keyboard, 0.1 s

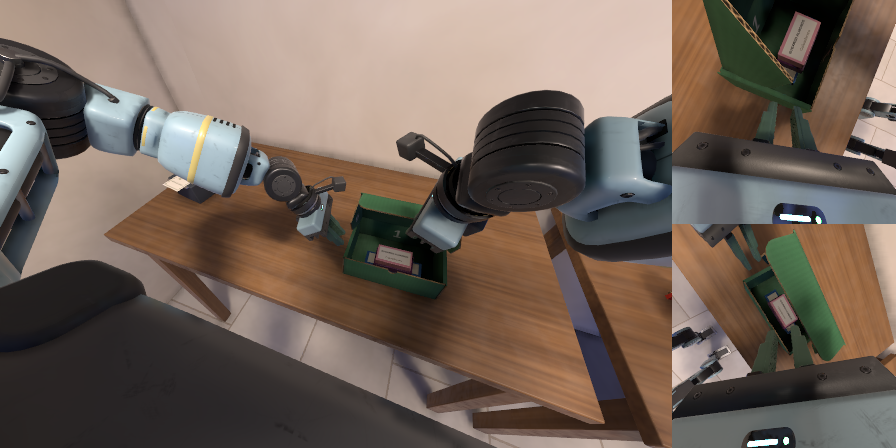R 140 284 253, -5 89 44, 56 -35 75, 20. L 8 436 353, 54 84 -1, -12 7 -99, 20. Base. Head 20 48. Camera 543, 0 74 67, 100 0 0

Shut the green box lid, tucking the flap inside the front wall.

R> d2 r5 w9 k2 q2 l1 L> d2 w4 k1 e3 j2
